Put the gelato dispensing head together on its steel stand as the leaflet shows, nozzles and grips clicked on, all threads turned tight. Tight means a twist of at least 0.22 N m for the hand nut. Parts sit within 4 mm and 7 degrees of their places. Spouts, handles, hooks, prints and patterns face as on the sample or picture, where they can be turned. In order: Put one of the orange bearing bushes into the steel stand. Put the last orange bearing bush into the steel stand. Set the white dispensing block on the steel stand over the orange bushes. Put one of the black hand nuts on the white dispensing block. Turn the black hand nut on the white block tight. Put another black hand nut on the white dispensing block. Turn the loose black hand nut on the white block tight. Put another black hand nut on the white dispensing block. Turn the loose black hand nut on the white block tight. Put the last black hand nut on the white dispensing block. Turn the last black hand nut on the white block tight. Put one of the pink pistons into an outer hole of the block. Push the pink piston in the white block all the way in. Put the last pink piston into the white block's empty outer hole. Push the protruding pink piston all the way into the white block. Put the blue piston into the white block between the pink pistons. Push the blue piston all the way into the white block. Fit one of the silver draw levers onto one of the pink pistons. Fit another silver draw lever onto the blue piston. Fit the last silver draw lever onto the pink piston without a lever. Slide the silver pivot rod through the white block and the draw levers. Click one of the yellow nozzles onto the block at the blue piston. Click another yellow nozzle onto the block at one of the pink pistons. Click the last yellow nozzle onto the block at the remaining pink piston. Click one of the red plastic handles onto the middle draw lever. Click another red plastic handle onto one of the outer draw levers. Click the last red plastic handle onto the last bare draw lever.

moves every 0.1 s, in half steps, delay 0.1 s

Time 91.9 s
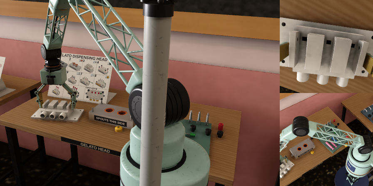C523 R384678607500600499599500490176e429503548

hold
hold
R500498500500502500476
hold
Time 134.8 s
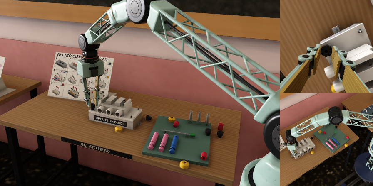C523 R437660595500600499591500541028e506523516

R500500502500582498500
R500500502500582498500
R500500502500580498500
R502500502500580498500
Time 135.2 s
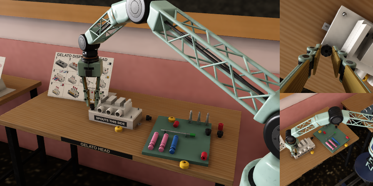C523 R437660595500600500598500481028e506523516

R502500502500582498500
R502500502500582498500
R502500502500580498500
R502500502500580498500
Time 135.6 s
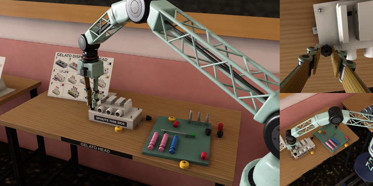C523 R437660595499600500569500427028e506523516

R502500502500580498500
R502500502500580498500
R502500502500582498500
R502500502500582500500
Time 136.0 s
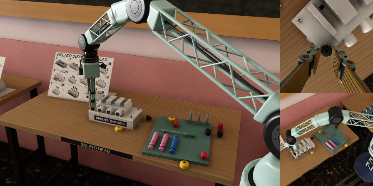C523 R436660595500600500514500401028e506523515

R502500502500580500500
R502500502500576500500
R502500502500570500500
R502500502500546500500
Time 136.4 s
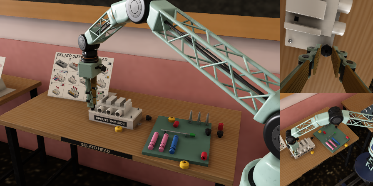C523 R436660595500600500458500409028e506523515

hold
hold
R500500500
hold
hold
hold
R500500500
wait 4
R502500500500498500510
R502500500498492500508
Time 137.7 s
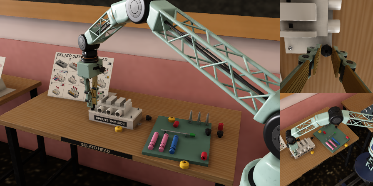C523 R436660595500600500452500412028e506523515

R502500500498468500500
R502500500500440500500
R500500500500426500500
R498500500500420500500
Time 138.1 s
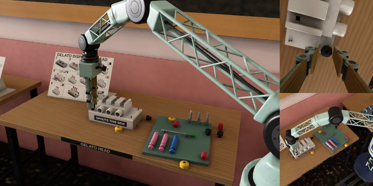C523 R437660595500600500480500402036e506523516

R500500502500418500500
R500500500500418500500
R500500500500420500500
R500500500500420500500
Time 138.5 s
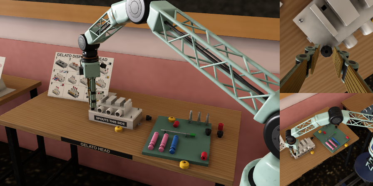C523 R437661595500600500547500412036e506523516

R500500500500420500500
R500500500500420500500
R500500500500418500500
R500500500500418500500
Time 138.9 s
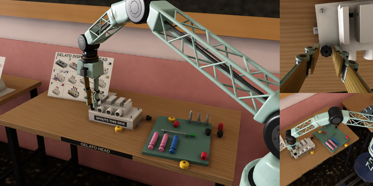C523 R437660595500600500590500456037e506523516

R500500500498420500500
R500500500498420500500
R500500500500418500500
R500500500500418500500
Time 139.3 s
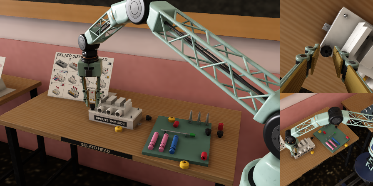C523 R437660595500600500599500516036e506524516

R500500500500420500500
R500502500500420500500
R500500498500420500500
R500500500500420500500
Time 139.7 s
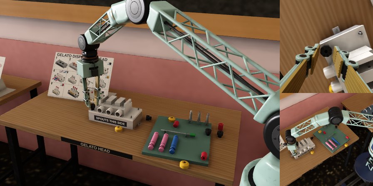C523 R437661595500600500572500570037e506524516

R500500500500418500500
R500500500500418500500
R500500500500420500500
R500500500500420500500
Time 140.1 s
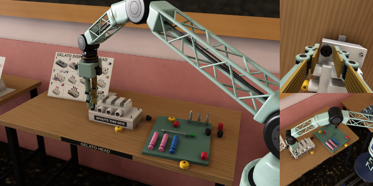C523 R437661595501600500518500598036e506523516

R500500500498418500500
R500500500498418500500
R500500502500420500500
R500500500500420502500
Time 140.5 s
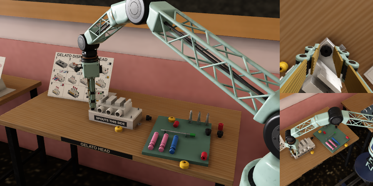C523 R437660596501600500458501591037e506524516

R500500500500420502500
R502500500500420500500
R500500500500420500500
R498500500500418500500
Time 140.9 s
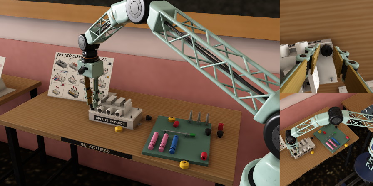C523 R437660595500600500413500550036e506524516

R500500500500418500500
R500500500500420500500
R500500500500422500500
R500500500500426500500
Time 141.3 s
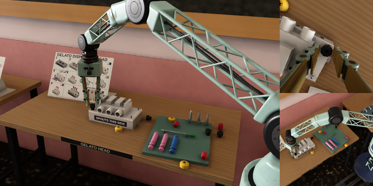C523 R437661596501600500400501491036e506524516

R500498500500446500487
hold
R500498500500518500500
R500498500500556500500
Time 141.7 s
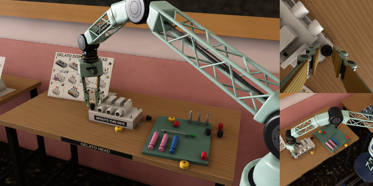C523 R437660595501600500404501473029e506523516

R500498500500578500500
R500498500500584500500
R500498500500584500492
R500498500500560500500
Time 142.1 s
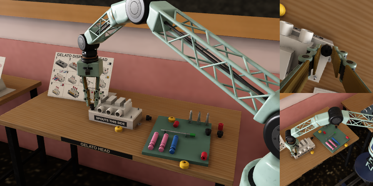C523 R437660595500600500404501529028e506524516

R500500500500480500500
hold
hold
hold
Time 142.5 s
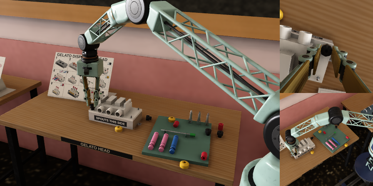C523 R437660596500600500403500524028e506524516

hold
R500500500500506500500
R500500500500518500500
R500500500500518500500
hold
